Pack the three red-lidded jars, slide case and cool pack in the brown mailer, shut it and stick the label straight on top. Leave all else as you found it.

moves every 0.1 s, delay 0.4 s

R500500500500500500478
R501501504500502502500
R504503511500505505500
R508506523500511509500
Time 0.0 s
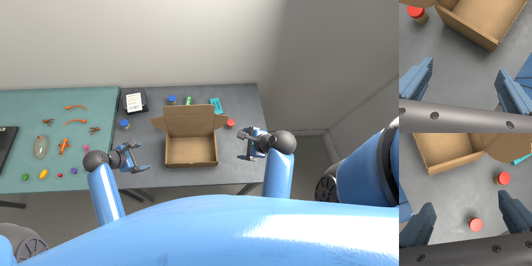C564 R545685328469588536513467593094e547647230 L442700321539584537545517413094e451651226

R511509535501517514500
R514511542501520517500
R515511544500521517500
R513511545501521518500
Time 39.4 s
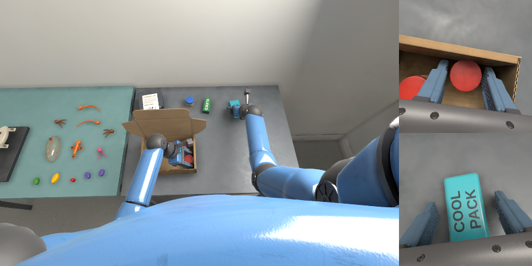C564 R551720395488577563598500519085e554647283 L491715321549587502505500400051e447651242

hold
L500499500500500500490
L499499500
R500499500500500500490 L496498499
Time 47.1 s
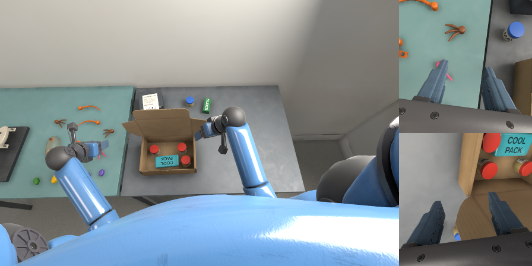C564 R510687341464591519417479448066e553651255 L397689331499583556600500502051e447651236

R495511541515455476500
R492513540513455474500
R492513540512455473500
R492513539509455473500
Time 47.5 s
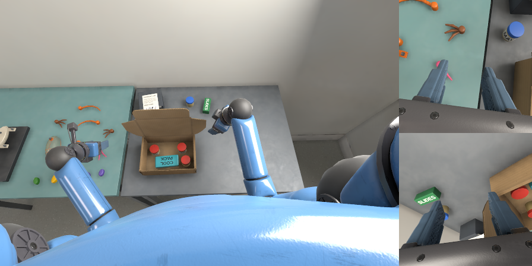C564 R519686355476593529469521407066e550651265 L397689331499583556600500502051e447651236

R491513540507455472500
R491513540506455472500
R491514539506457473500
R493517533505465478500
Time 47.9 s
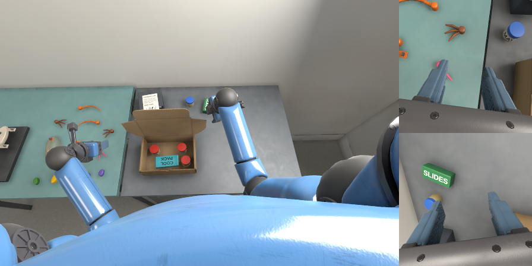C564 R516693375493593535553534422066e545648279 L397689331499583556600500502051e447651236

R495520524504475484500
R498520515502486491500
R499517507501494497500
R500510502
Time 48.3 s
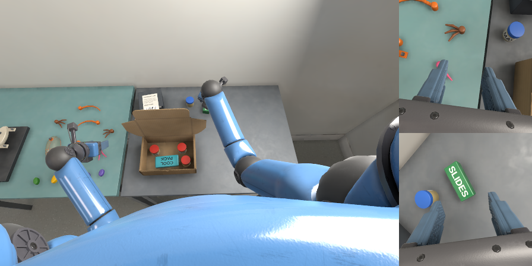C564 R512700391505591542596507472066e539643292 L397689331499583556600500502051e447651236

hold
hold
R500506501500501500500
R501513504
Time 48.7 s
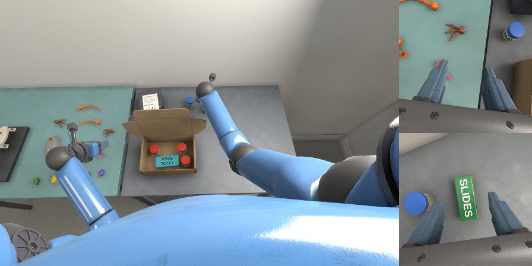C564 R512706396507589544599500485066e537641296 L397689331499583556600500502051e447651236

R501520507
R502525508500501500500
R501522507
R501516504
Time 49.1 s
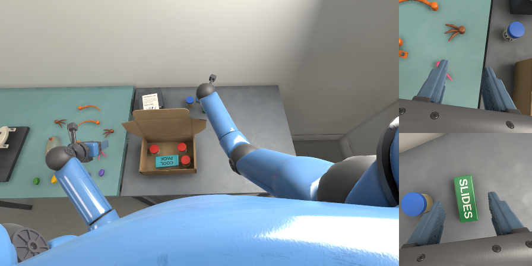C564 R512708396507589545599500484066e536640298 L397689331499583556600500502051e447651236

R500508501
hold
hold
R500499500500500500461
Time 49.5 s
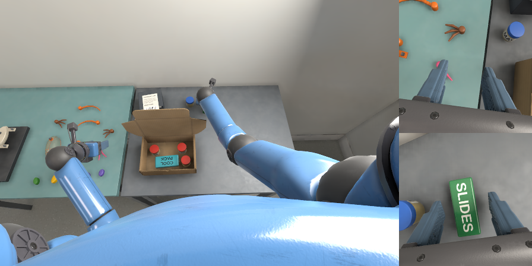C564 R513718399508589544599500483066e534635304 L397689331499583556600500502051e447651236

hold
R500500500
hold
hold
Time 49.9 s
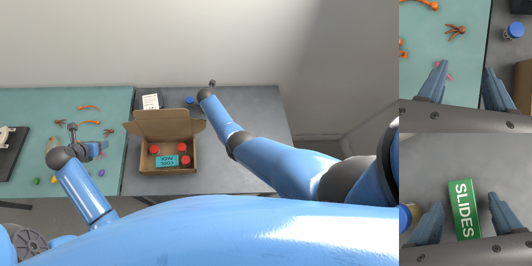C564 R512719400508589545599500483066e534635305 L397689331499583556600500502051e447651236

hold
hold
hold
hold
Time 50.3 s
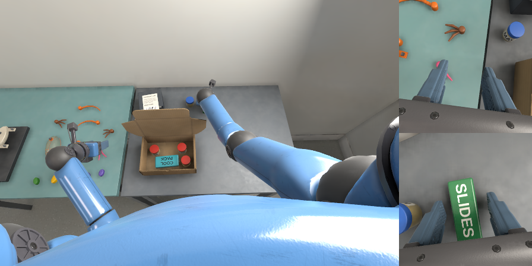C564 R513719400508589544599500483048e534635305 L397689331499583556600500502051e447651236

hold
R500492500500500500490
R501483499
R502470497500499500500
R503460493
R509462479500497500500
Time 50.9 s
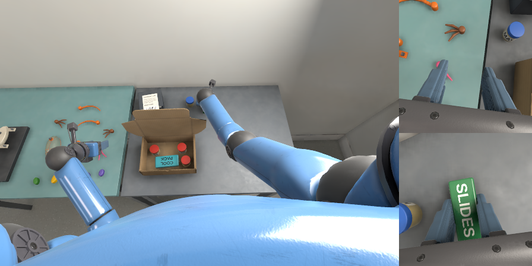C564 R513718400508589544599500483034e534636304 L397689331499583556600500502051e447651236

R514469465500494500500
R519479454500492500500
R523487447500491500500 L500499499
R522492442500490500500
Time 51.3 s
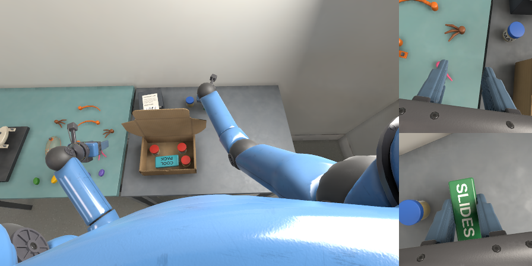C564 R514703395506589545599500486034e539642294 L397689331499583556600500502051e447651236

R518494441500490500500
R512496440500490499500
R505498439500490499500
R492500441499490500500
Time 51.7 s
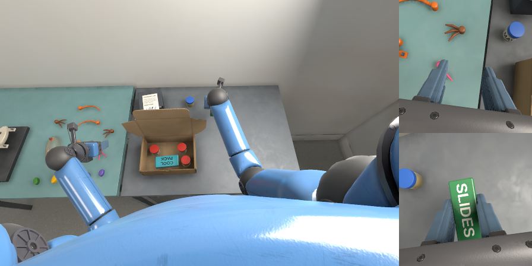C564 R523696373500589546600500500034e548650271 L397689331499583556600500501051e447651236

R477501445499489500500
R461501457500489500500
R448501472500489500500
R440501481499489501500
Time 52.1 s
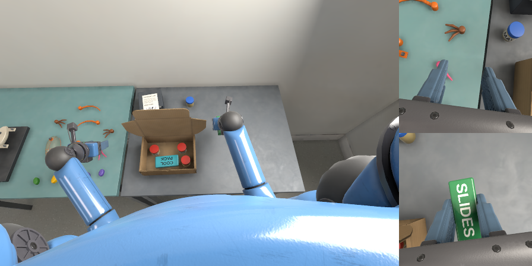C564 R526695350495589545599500513034e556651246 L397689331499583556600500502051e447651236

R437501485499489501500
R436501486499490501500
R436500486500490500500
R440500486500490500500
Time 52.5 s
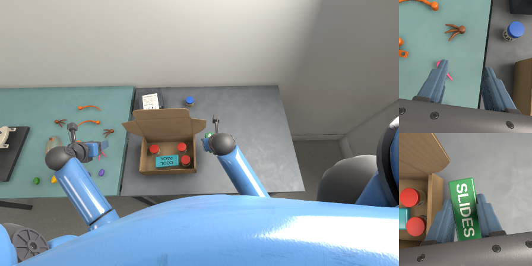C564 R507695334488589544596499529034e561650245 L397689331499583556600500502051e447651237

R446500487499491501500
R459500491499494501500
R473500494500496501500
R487500497
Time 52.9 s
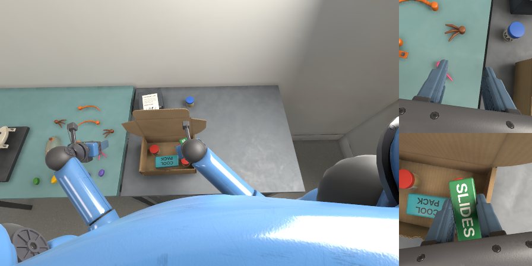C564 R481695327482589541590499543034e553651256 L397689331499583556600500502051e447651236

R496500499500499500500
hold
hold
R500506500
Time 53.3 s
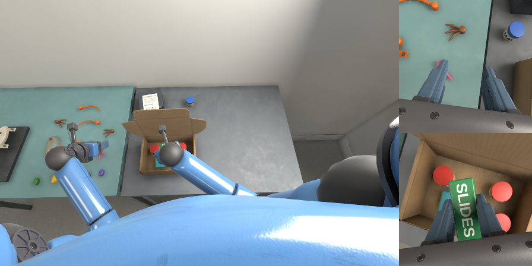C564 R466695324477589539587500550034e547651260 L397689331499583556600500502051e448651236

R499513500
R500524500
R500531500
R500529500
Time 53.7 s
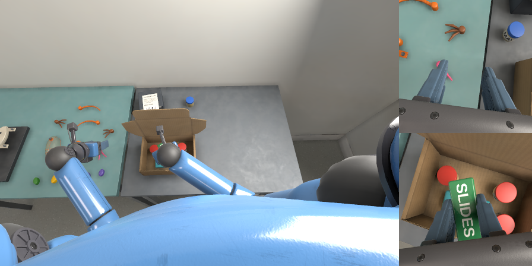C564 R465696324477589539586500550034e546651260 L397689331499583556600500502051e447651236

R500523500
R500517500
R500512500500500500510
R500506500500500500509
